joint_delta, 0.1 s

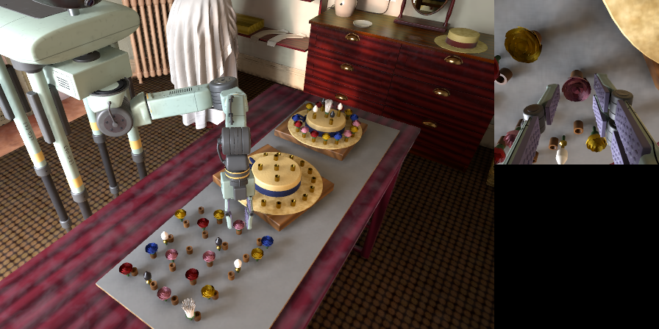R joints -52 95 79 104 -97 -89 -8, 742 -37 872, 12 -12 -99, 71 70 0, 39. Torso joints 595. Base. Camera 1152 -604 1639, -44 64 -63, 82 57 1

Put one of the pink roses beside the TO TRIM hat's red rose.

R499495504503506503499500 B500500500
